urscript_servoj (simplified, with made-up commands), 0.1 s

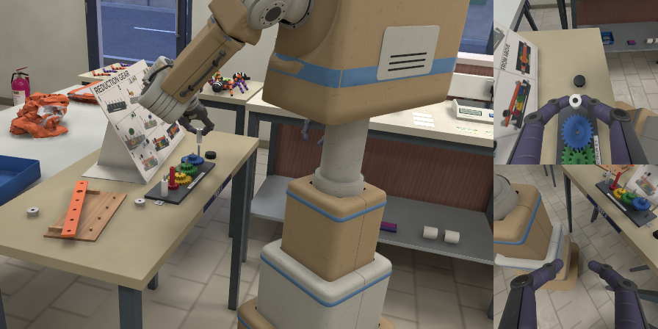R joints 35 56 -68 123 -51 -11 131, 225 -141 131, -4 64 -77, 100 6 -1, 38, tips 0 -27 146, 0 27 146. L joints 34 22 -39 81 -53 -31 132, 478 95 115, 38 -52 -77, -82 -58 -1, 10, tips 0 13 145, 0 -14 146. Torso joints 614. Base. Camera -659 856 594, 70 -59 -39, -62 -78 7
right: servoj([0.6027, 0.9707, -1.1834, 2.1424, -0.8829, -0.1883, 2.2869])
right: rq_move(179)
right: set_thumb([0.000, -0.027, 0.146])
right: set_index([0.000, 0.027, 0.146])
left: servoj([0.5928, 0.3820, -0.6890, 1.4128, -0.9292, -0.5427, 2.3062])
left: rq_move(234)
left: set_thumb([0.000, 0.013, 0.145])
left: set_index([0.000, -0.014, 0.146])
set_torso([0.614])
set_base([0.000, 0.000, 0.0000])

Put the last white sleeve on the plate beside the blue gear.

right: rq_move(178)
right: set_thumb([0.000, -0.027, 0.147])
left: servoj([0.5846, 0.3810, -0.6953, 1.3976, -0.9027, -0.5311, 2.2750])
left: rq_move(255)
left: set_thumb([0.000, -0.006, 0.136])
left: set_index([0.000, 0.015, 0.130])
set_base([0.000, 0.000, 0.0002])
